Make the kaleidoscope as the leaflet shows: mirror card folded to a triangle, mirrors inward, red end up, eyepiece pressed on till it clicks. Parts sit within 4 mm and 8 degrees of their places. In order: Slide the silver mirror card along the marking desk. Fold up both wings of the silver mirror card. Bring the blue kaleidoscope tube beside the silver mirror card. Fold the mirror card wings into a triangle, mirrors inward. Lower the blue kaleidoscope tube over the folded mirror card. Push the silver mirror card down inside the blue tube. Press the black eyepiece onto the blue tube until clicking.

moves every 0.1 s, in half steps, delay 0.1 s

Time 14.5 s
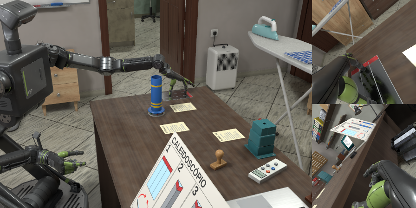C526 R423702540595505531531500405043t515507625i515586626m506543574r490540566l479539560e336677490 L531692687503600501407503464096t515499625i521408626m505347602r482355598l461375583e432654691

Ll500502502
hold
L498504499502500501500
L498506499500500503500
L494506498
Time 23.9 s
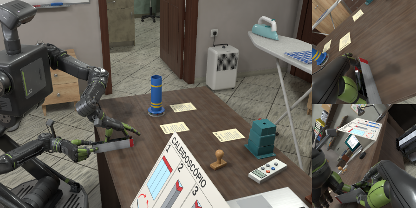C526 R437690546596505529529500404013t514528624i515567625m506545563r490543556l478542551e346682494 L458693553502600500408502461096t514501624i521407625m505347602r482355598l461377585e433644620

Rt501509498
hold
hold
Rt500509498
hold
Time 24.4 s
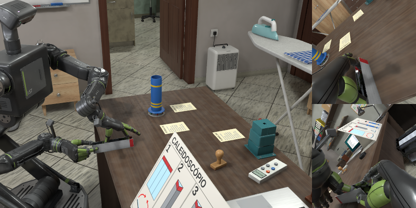C526 R437690546596505529529499404013t514528624i515566625m506545563r490543556l478542551e346682494 L458693553502600500408502461096t514501624i521407625m505347602r482355598l461377585e433644620

L497512503
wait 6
R502496501
hold
Ri502490497
R499498502
R499500502t500507498i501492498
Rt500502500i500498500 L497514503
Rt500499500i499501500 L497516503e500498497
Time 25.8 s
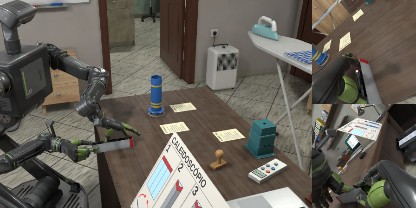C526 R437690546596505529529500404013t514528624i516566625m506545563r490543556l478542551e346682494 L458693553502600500408502461096t514501624i521407625m505347602r482355598l461377585e433644620

R491500498t500497500i500503500
R481502495t500495500i500504500
R469502491t500483500i500517500m500499505r500498503l501498504
R460500489t501468499i500531499m500498507r500499503l500499503
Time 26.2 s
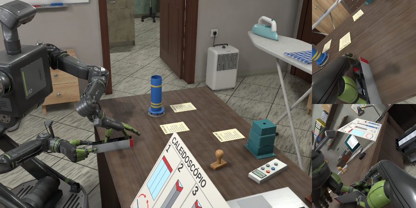C526 R435690545596505529529499404020t514523624i515571625m506545563r490543556l478542551e344681494 L458693553502600500408502461096t514501624i521407625m505347602r482355598l461377585e433643620

R458498489t502471498i501528498m500498508r500498507l501498505
R459498490t501488499i500510499m500500506r500500504l500500503 L497512503
R469500491t500501500i500498500r500500504l500500503 L497490503e501486496
R478498492t500504501i500495501m500500502r500500502l500500502 L497464503e505462497
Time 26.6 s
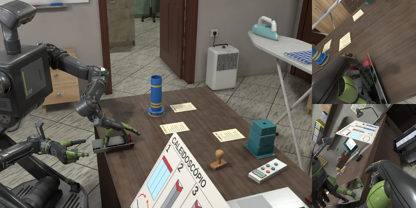C526 R426691542596505529529500404064t515493623i515601624m506543572r490541562l478539556e337678490 L458693553502600500408502461096t514500624i521407625m505347602r482355598l461377585e433643620

R488498498r500500502 L500444503e507448495
Rm500500501l501500501 L499442502e504456495
R497498503r500499501l501500501 L499464502e501476496
Rr500499501
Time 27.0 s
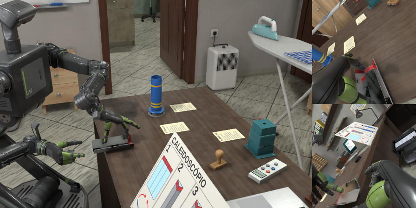C526 R423691541596505529529500404058t515497624i515596625m506543574r490541565l478540558e335676489 L458684553502600501408503461096t515499624i521407625m505347602r482355598l461377585e434634620

Rr500499501l500499501
hold
Ri500501500m500500501
Rt500497500i502504500m499502515r500499506l500500502
Rt500494500i504507500m498516537r499505532l502498517
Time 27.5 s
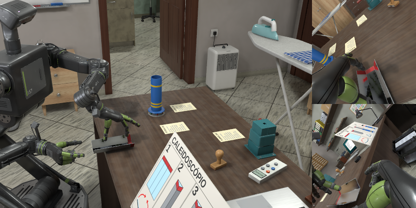C526 R423691541596505529529500404059t515497624i515597625m506543576r490540566l479539560e335676489 L458682553502600501408503462096t515499624i521407625m505347602r482355598l461377585e434633620

Rt500492499i505507499m498548546r496535553l498515542
Ri504505499m499557532r494557546l493550544
Rm500538511r496555520l492562523
Rm500520501r502529503l495544500
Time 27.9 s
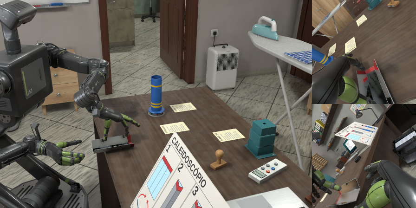C526 R423691541596505529529500404096t515489623i521606624m504594626r485583624l474571610e335676489 L458682553502600501408503462096t515499624i521407625m505347602r482355598l461377585e434633620

Rm500508499r503516498l500517494
Rt500502501i500498501m500501500r502504498l500505497 Lt500501500i500497500m500508507r501508508l502503504
Rt500503501m500499500l500504498 L497484503500504500500t500512499i500490500m499544523r505537524l510518517e504484508
Rt500501500m500499500r500501499 L498466506500512500500t500513499m499544521l510515514e508464512
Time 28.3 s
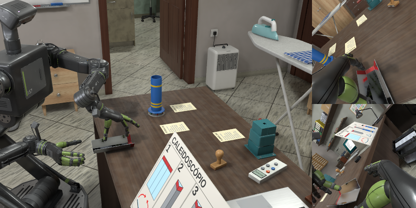C526 R423691541596505529529500404096t515489623i521605625m504604626r487604622l473598606e335676489 L458682553502600501408502462096t515500625i521405625m504353608r483361604l463379588e434633620

Rt500504501i500499501m500499500r500499500e501494498 L496446512500528500500i500492498e516452531
Rt500501500r500499500 L493430515500544500500t500505499i500497499m500510502r501507503l502505503e523450552
R508486496501500496500m500499500 L491422518499552502500e522452559
R523462488502498488500 L491418518499554502500r500501500
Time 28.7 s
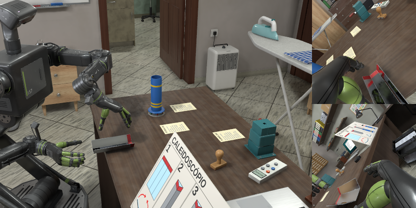C526 R423690541596505529529500404096t515492624i521602625m504603626r487603622l472602604e335676489 L457670555503600501401503486096t515512623i521397625m504393625r487392622l472397603e438624627

R539438477503494480500 L491420518502556501500
R552418470504492473500 L492420517502556501500
R560410476504490473500 L492422517502554501500
R563408492503486474500 L491422518500554500500
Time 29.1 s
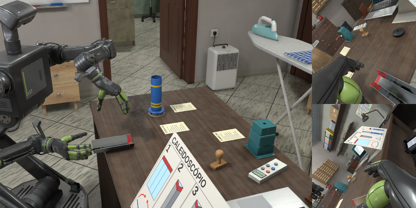C526 R433675536593488533533497406096t515492624i521603625m504603626r487603622l472602604e338672486 L455652558502600500404502529096t515512623i521395625m504394625r487393622l472398604e441615640

R563424527497478485500e542482495 L491422518499554502500
R561446567490468497500e556490504 L492420519500556503500
R565464588486466504500e565498511 L492422519502556501500e501492531
R571472590488466506500 L491422518500554500500
